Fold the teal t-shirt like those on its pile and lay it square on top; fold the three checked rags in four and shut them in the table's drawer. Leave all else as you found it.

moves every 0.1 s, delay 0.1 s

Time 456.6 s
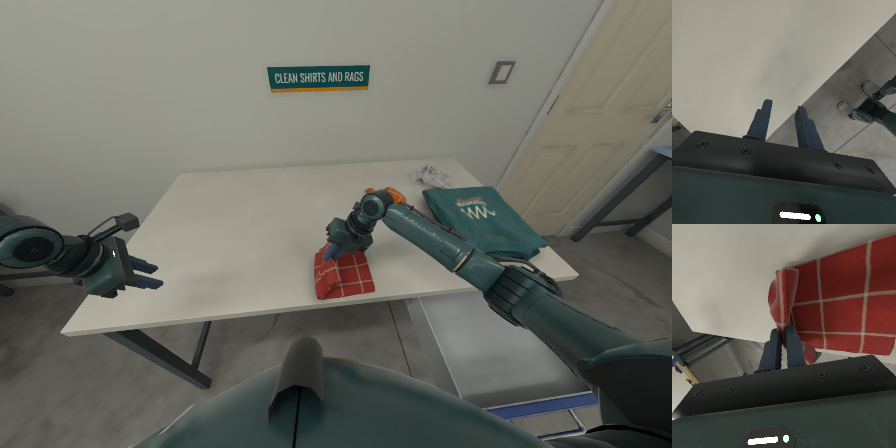C543 R499629349448585499585552511009e580590298 L400611322513593536561521423033e367545234 E493543

R517509502499500509500
R516510502499500509500
R515512502499500510500
R514514502499500509500
R513515502500500509500
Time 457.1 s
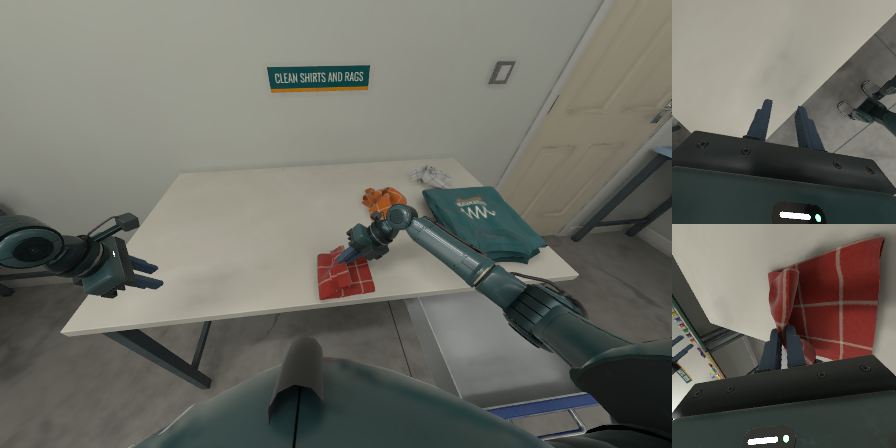C543 R508635349433574497574567510009e587594291 L400611322513593536561521424033e367545234 E493543

R511515502500500508500
R509514501499500507500
R507511501499500506500
R505509501500500504500
R502505500500500502500
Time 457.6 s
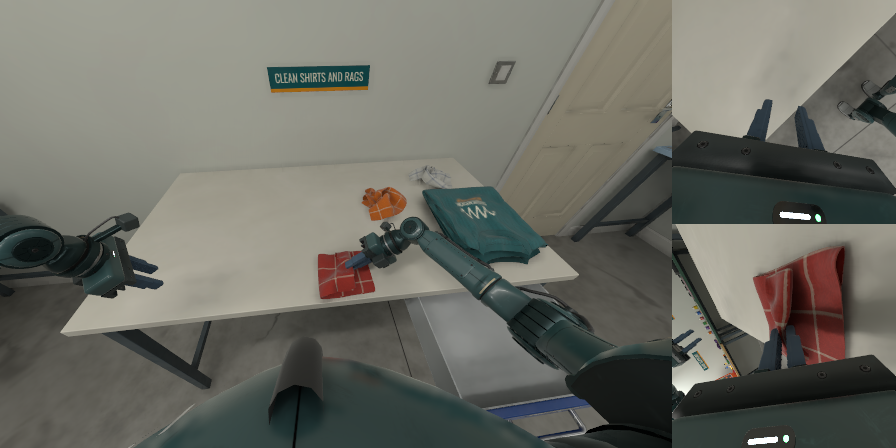C543 R513642350424565496564576510009e588598286 L400611322513593536561521424033e367545234 E493543

R500502500
hold
hold
R502500500
R503499500500500500513
R502497500
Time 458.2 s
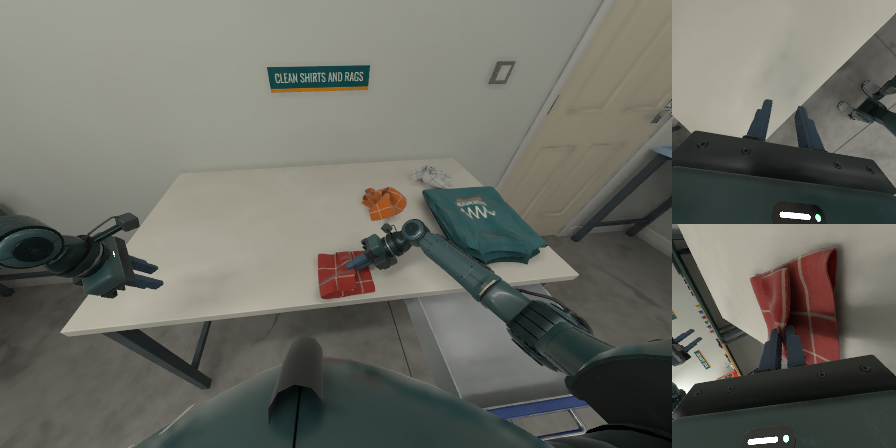C543 R513643350423564496564577510010e588598286 L400611322513593536561521424033e367545234 E493543

R499495500500500500530
R495493500
R494491499500500500527
R494491499
R498494499
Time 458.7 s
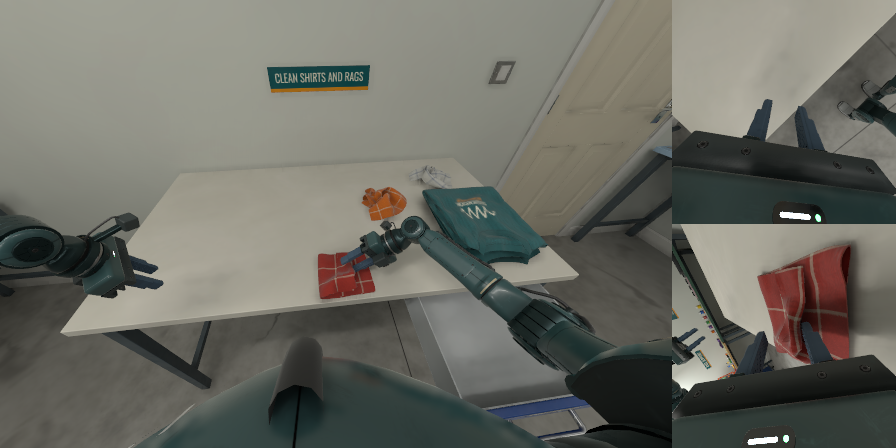C543 R512640350423564496564577510048e589598286 L400611322513593536561521424033e367545234 E493543

R504497500
R511499501
R518498502
R522497503
R524493503501500496497e515490501
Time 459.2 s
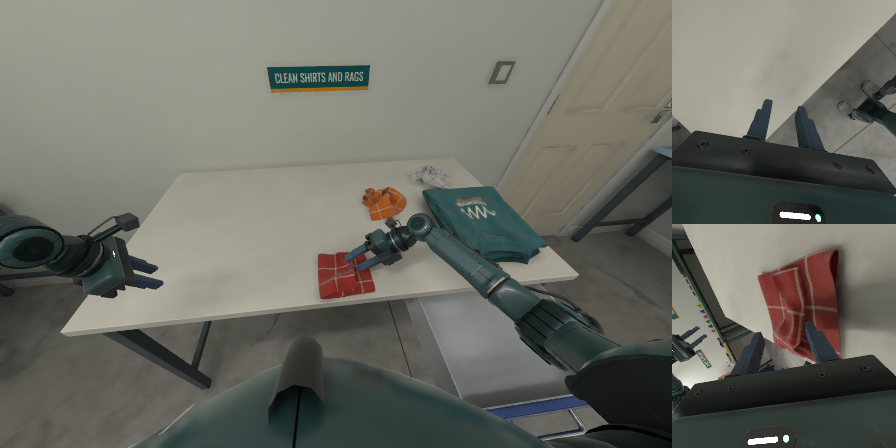C543 R517638350423564496564577509057e591597285 L400611322513593536561521424033e367545234 E493543

R523489502501499492500e517485504
R521482503501499488496
R516479502501500486500
R509485501501500490500
hold
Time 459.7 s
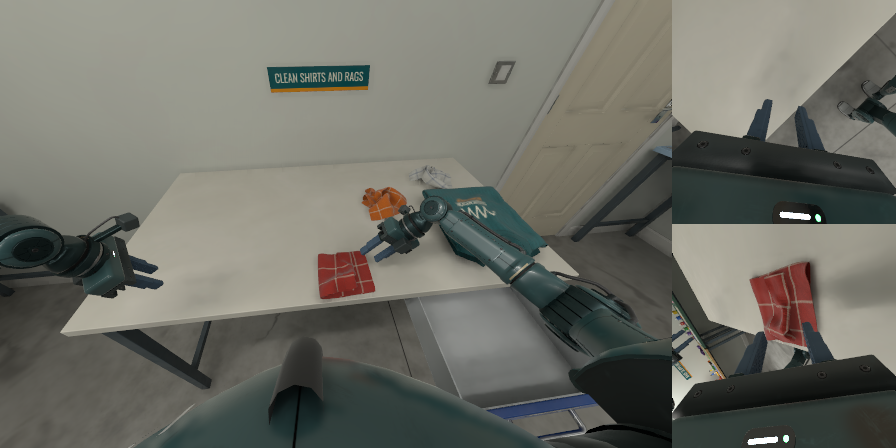C543 R527629352436577497576564511050e599589287 L400611322513593536561521424033e367545234 E493543

hold
R500500500500500500500
hold
R499500500500500500496
R495501501500500497500
R490501501500500493491
R484502501500500490500
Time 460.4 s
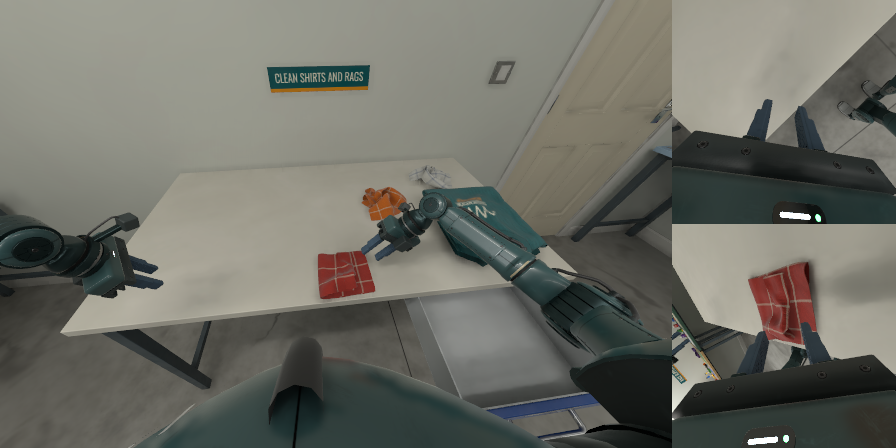C543 R527629352438579497578562511046e599588289 L400611322513593536561521424033e367545234 E493543

R480503501500500487493
R478504502500500484500
R477504502500500483492
R477504502501500483500
R477505501501500483494
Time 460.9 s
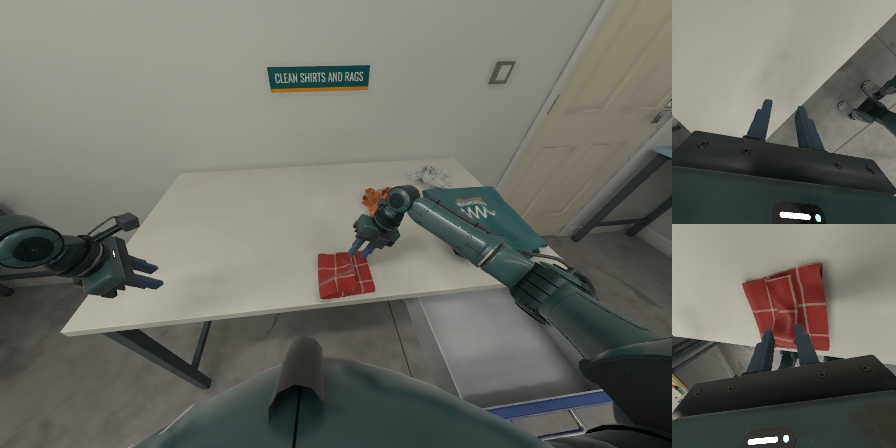C543 R517631353459591497591541511025e588586298 L400611322513593536561521424033e367545234 E493543

R477505501501500482500
R476507501501500482496
R476511501501500483500
R477516499502500484500
R483519499502500487500
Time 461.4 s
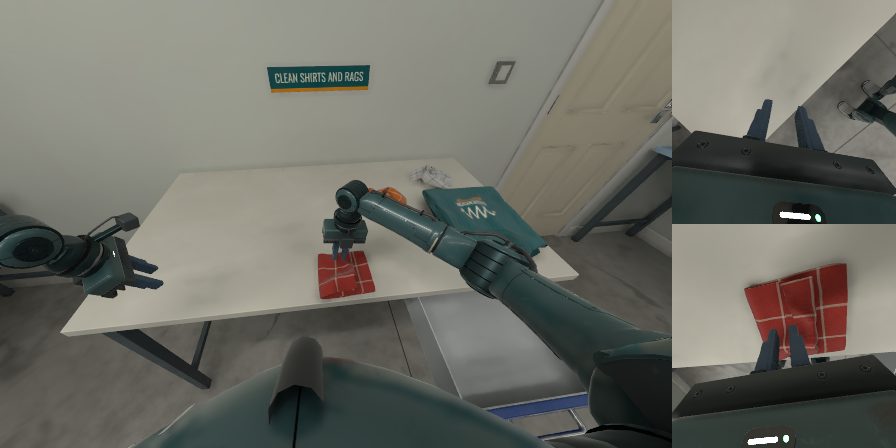C543 R504635354490600499599510511015e567582307 L400611322513593536561521424033e367545234 E493543

R491521499502500491500
R497520500501500495500
R499517500500500499497
R500511500500500500497
hold
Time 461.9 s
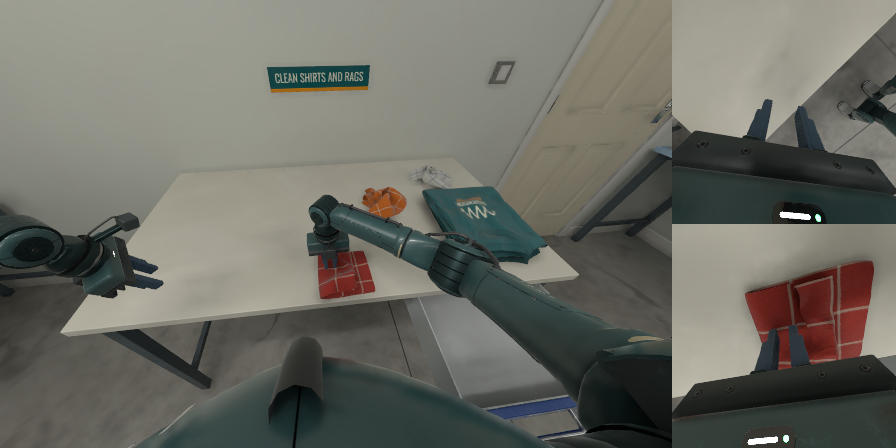C543 R499645353505600501599495511014e555583307 L400611322513593536561521424033e367545234 E493543

hold
hold
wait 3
R500501500
R500502500
R499502500
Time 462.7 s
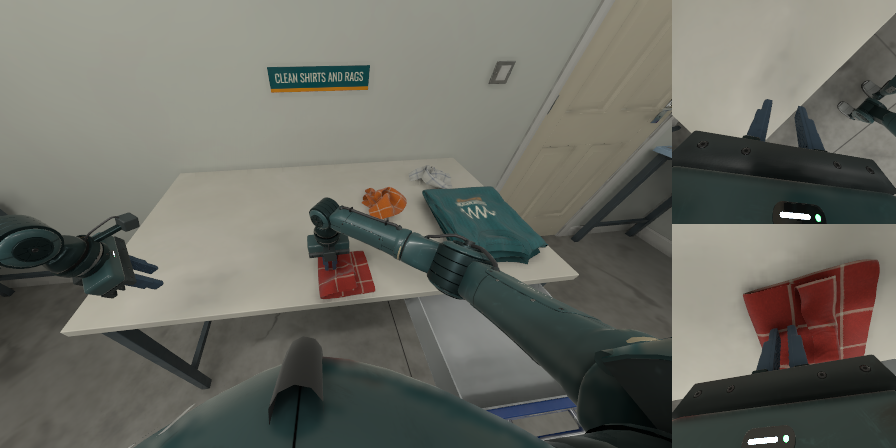C543 R499646353505600501599495512012e555583307 L400611322513593536561521424033e367545234 E493543

R499502500
R500502500
R501502500
R500502500
R501502500500500500512
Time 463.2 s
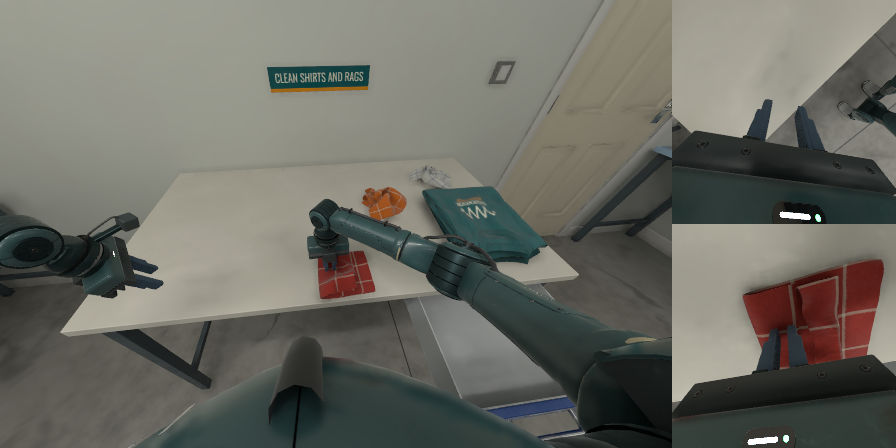C543 R499647353505600501599495512012e555583307 L400611322513593536561521424033e367545234 E493543

R504502500
R506502501500500500518
R506502501
R506502500500500500512
R507502500
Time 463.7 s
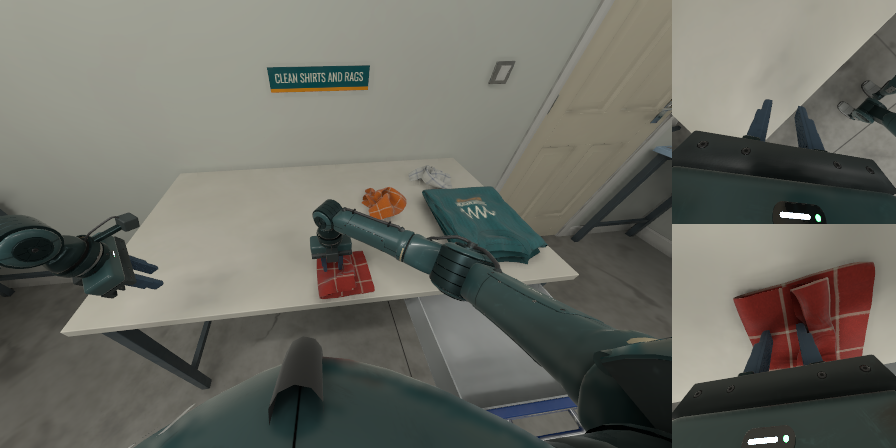C543 R501647354505600501599495512034e556584307 L400611322513593536561521424033e367545234 E493543

R507502500499500500513
R507502501
R506502500500500499513
R507502500
R507503500500500499512
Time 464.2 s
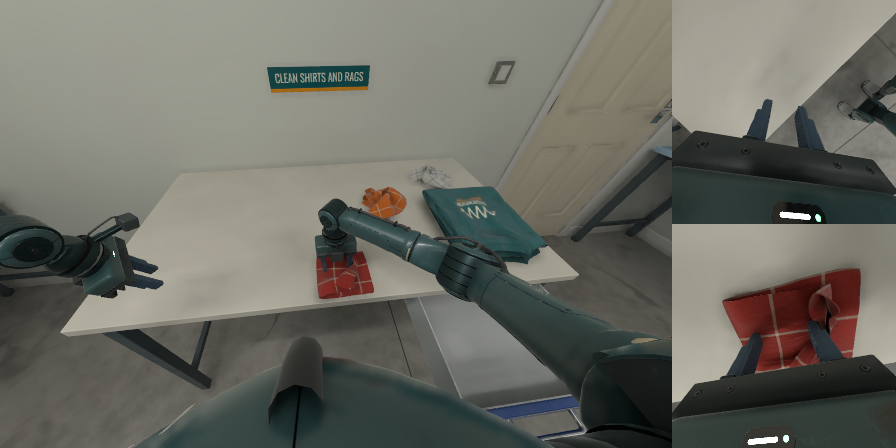C543 R505647354505600501599495512066e559584306 L400611322513593536561521424033e367545234 E493543

R507503500
R507502500499500500512
R508502501
R507503500500500499512
R507502500
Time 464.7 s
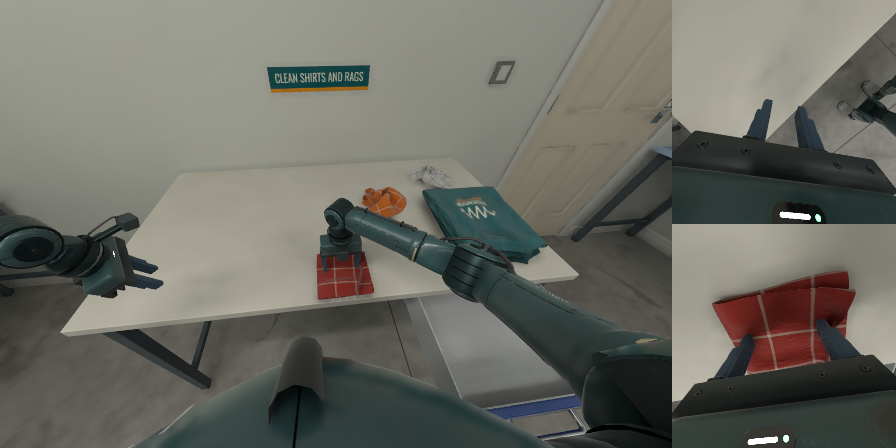C543 R508647355504600500599496512091e562584306 L400611322513593536561521424033e367545234 E493543

R507502500500500499513
R507503501
R505502500
R504502500
hold
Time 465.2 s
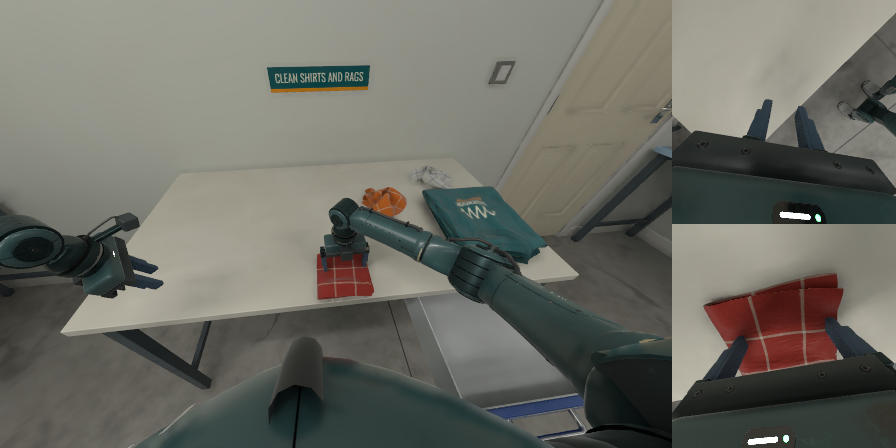C543 R511647355504600501599496512108e565584306 L400611322513593536561521424033e367545234 E493543

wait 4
R502503499
R502503497
R502502494
R502503491
R502503488
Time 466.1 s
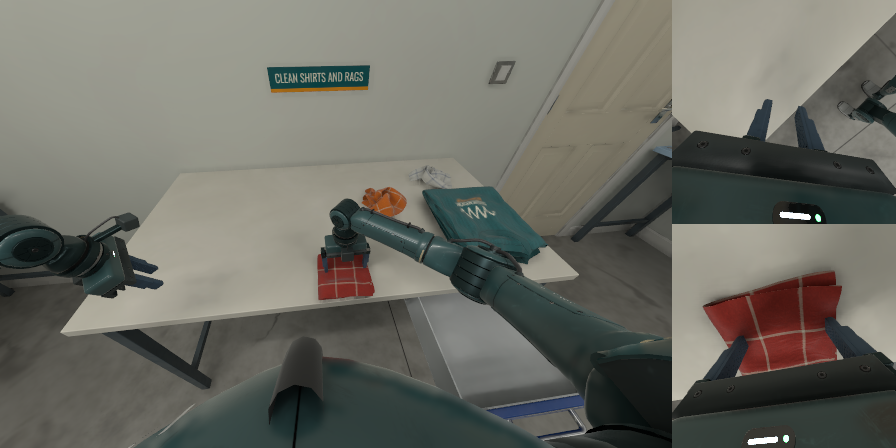C543 R511647354504600501599496512108e566585305 L400611322513593536561521424033e367545234 E493543

R503503486
R503503485
R503503486
R503503489
R502503492
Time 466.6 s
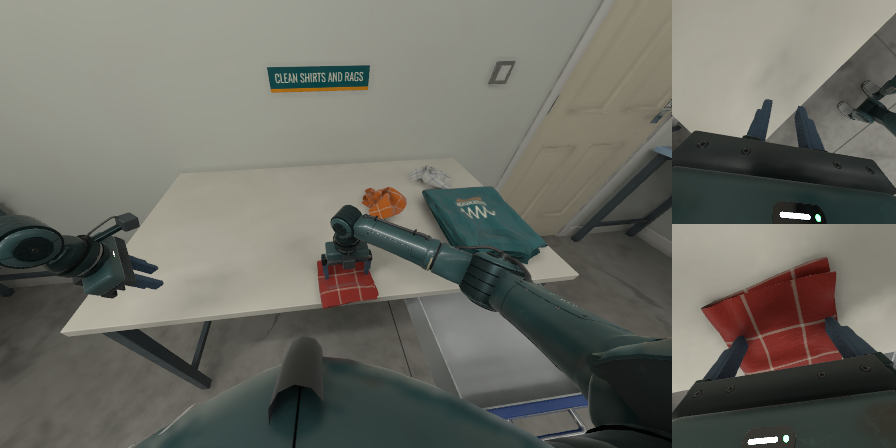C543 R512647347504600501599496511108e570587303 L400611322513593536561521424033e367545234 E493543

R501503494
hold
hold
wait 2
R502503498
R502503496
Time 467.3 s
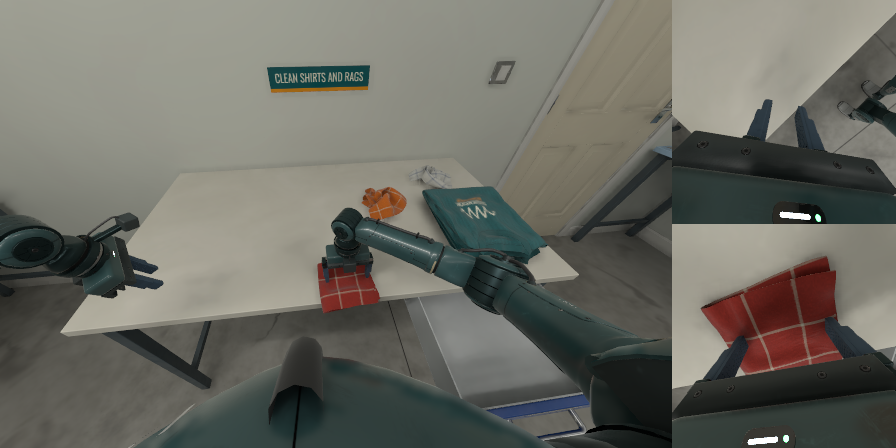C543 R512647345504600501599496511108e571588303 L400611322513593536561521424033e367545234 E493543

R502503495
R502502494
hold
R501503497
hold
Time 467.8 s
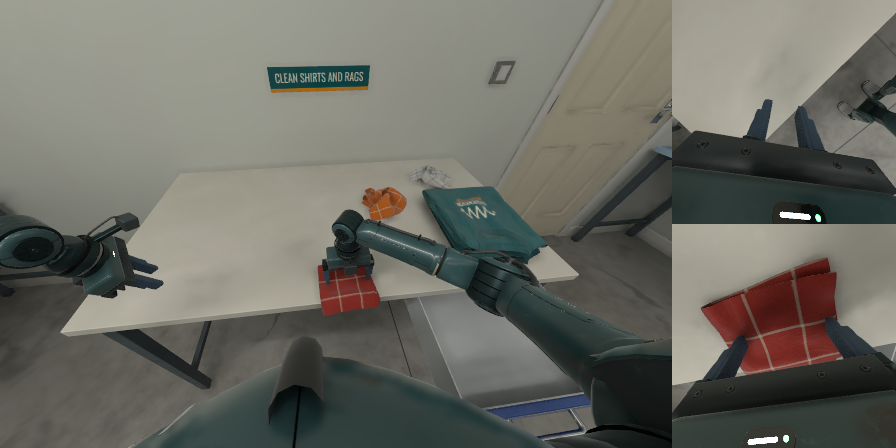C543 R512647343504600501599496512108e573588302 L400611322513593536561521424033e367545234 E493543

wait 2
R501494498500499498495
R501485498501497497490
R500481498504495496500
R500483498506493496497
R501490496507490495500
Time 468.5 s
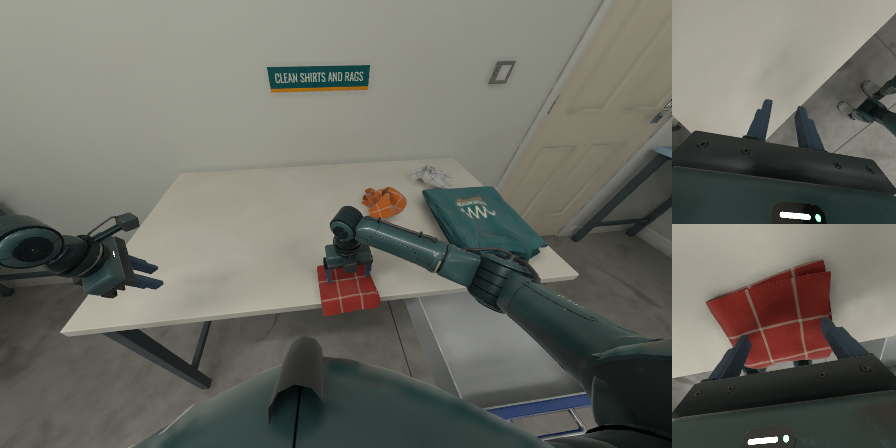C543 R512642343507600504599492515098e573587303 L400611322513593536561521424033e367545234 E493543

R503495494508488493497
R503497493509488493500
R503497492510487493496
R503498491510487493500
R503498489509487493497
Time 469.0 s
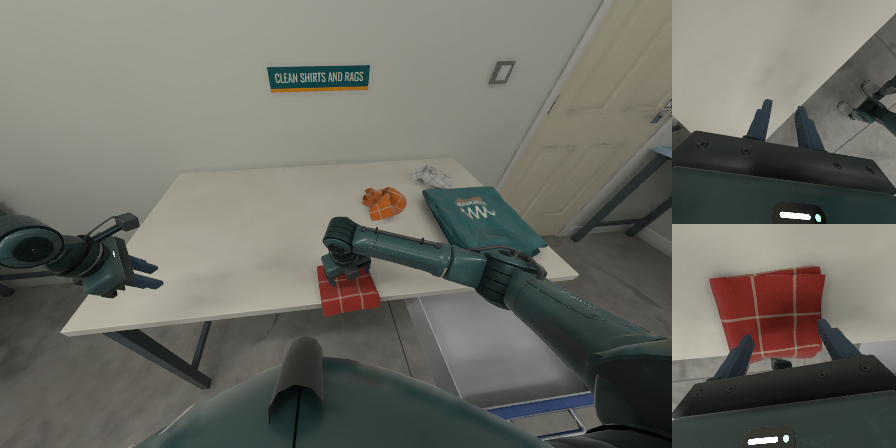C543 R513639339516596522592478533088e576585303 L400611322513593536561521424033e367545234 E493543

R503498488509488493500
R504498488509488493496
R504499488509487493500
R503498487509487493497
R503498487509487493500
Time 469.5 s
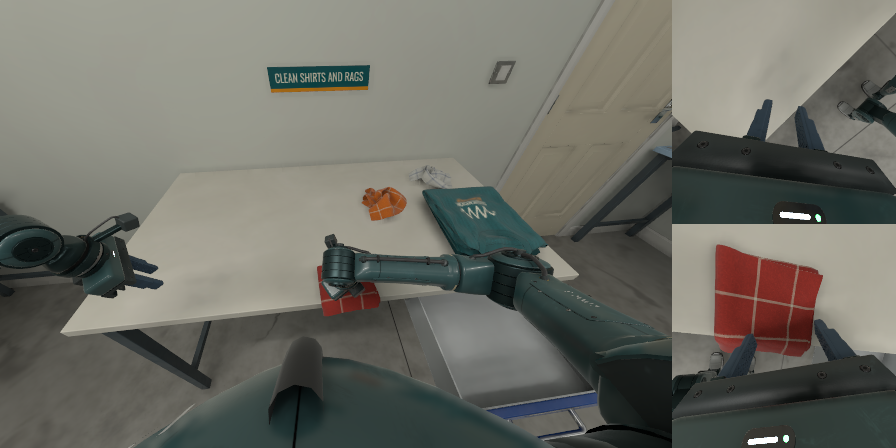C543 R515637334520589540580461547081e578585303 L400611322513593536561521424033e367545234 E493543

R503498487510488494496e503497501
R503499487510488494500
R502498488509487493497
R502498488509487493500
R502498489510488493500
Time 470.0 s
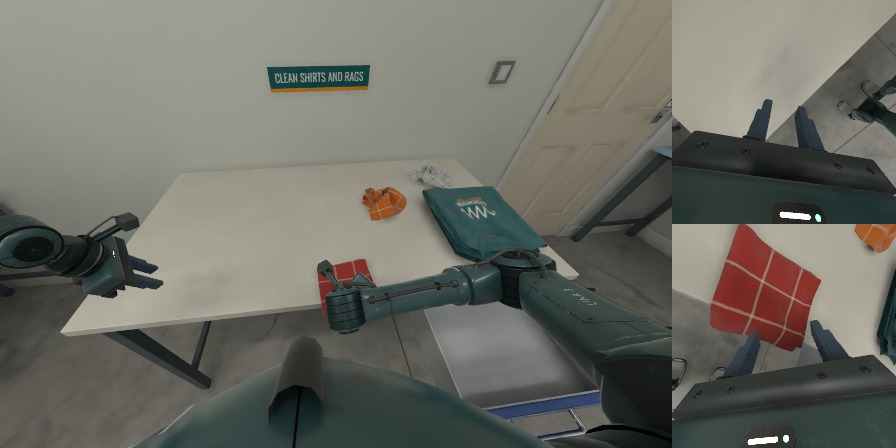C543 R516636326518577561559442556071e580584303 L400611322513593536561521423033e367545234 E493543

R501499489509488493500
R500500489509487493496
R500502489509487493500
R500503488510487493500
R499505488510487493500e494500502
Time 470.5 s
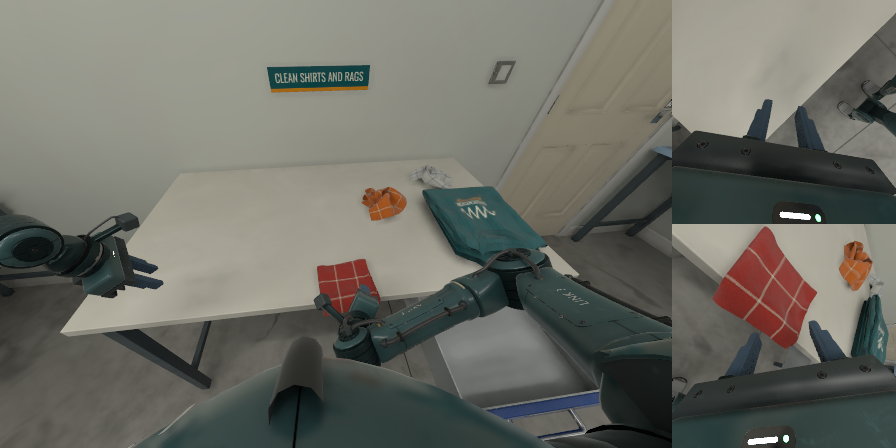C543 R517636320511563577537426556067e580584303 L400611322513593536561521424033e367545234 E493543

R499507488509488493497e493502501
R500509489509488493500e497507496
R499510489509487493500e502511491
R499511491509487494500e505512489
R499512494510488494500e506512489
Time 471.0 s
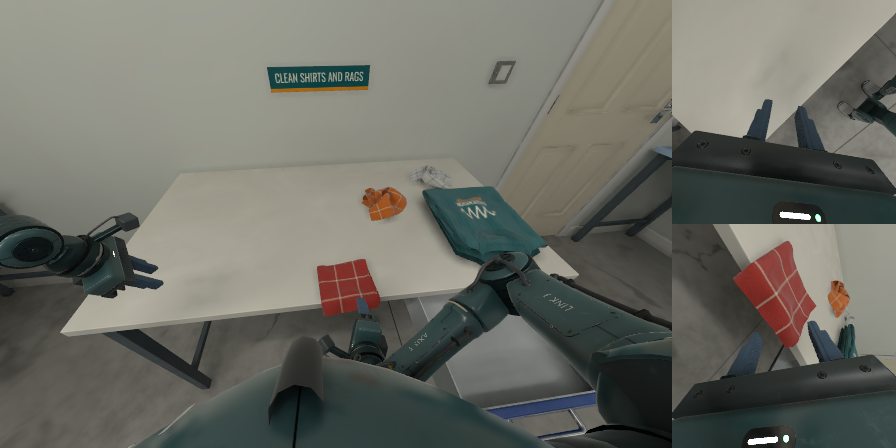C543 R516640314498548588514413548064e578587301 L400611322513593536561521424033e367545234 E493543

R498513498509488494500e506510490
R498512502508489494497e508508491
R498511507506491495500e509506491
R498511509504494497500e508505492
R498506507503497498500e504503495
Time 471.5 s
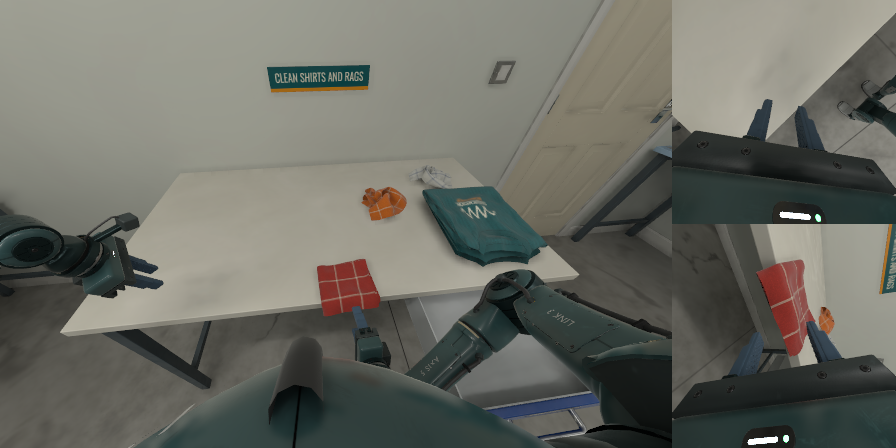C543 R516645313485536592497407536061e582592296 L400611322513593536561521424033e367545234 E493543

R499502503
hold
hold
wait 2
R500501503500500500504
R500502507500500500509e504501498
